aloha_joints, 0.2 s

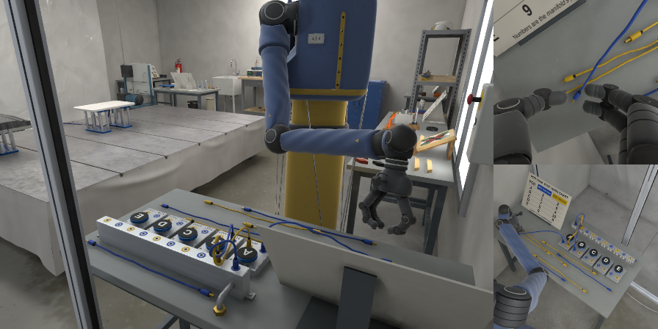R joints 33 -3 -54 82 43 -103 151, 795 151 121, 25 -10 -96, -78 -61 -14, 24, tips 0 -24 159, 15 22 160, -15 22 160. Torso joints 924. Base. Camera 1641 -107 605, -93 -15 -34, -16 99 0
[0.568, -0.048, -0.934, 1.434, 0.757, -1.797, 2.641, 0.16, 0.000, -0.024, 0.159, 0.015, 0.022, 0.160, -0.015, 0.022, 0.160, 0.924, 0.000, 0.000, 0.000]

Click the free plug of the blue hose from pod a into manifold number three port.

[0.564, -0.100, -0.931, 1.304, 0.804, -1.758, 2.705, 0.16, 0.000, -0.025, 0.159, 0.015, 0.023, 0.160, -0.015, 0.023, 0.160, 0.924, 0.000, 0.000, 0.000]
